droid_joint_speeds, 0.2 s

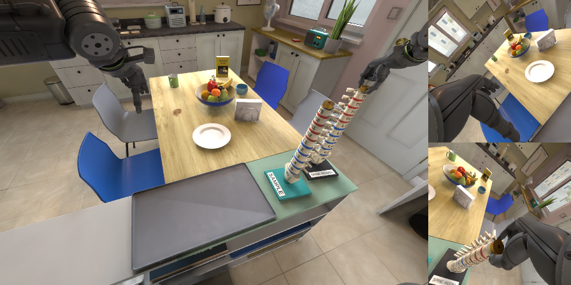R joints 113 67 -97 57 90 -70 1, 577 -566 409, 0 1 -100, 98 -19 0, 17, tips 11 19 104, 13 60 105, 6 38 58, -9 35 52, -18 34 48. L joints 132 35 -115 101 90 -67 65, 555 119 435, 0 0 -100, -100 0 0, 81, tips 13 10 103, 18 -89 104, 3 -90 105, -11 -90 102, -24 -88 86. Torso joints 738. Base. Head -8 44. Camera 135 -13 662, 71 -10 -70, -14 -99 0

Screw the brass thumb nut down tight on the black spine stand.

[0.00, 0.00, 0.00, 0.00, 0.00, 0.00, 0.00, 0.84, -0.051, 0.022, 0.003, 0.047, -0.024, 0.002, 0.000, 0.000, 0.000, 0.000, 0.000, 0.000, 0.000, 0.000, 0.000, 0.00, 0.00, 0.00, 0.00, 0.00, 0.00, 0.00, 0.00, 0.000, 0.000, 0.000, 0.000, 0.000, 0.000, 0.000, 0.000, 0.000, 0.000, 0.000, 0.000, 0.000, 0.000, 0.000, 0.000, 0.000, 0.000, 0.00, 0.00, 0.00]
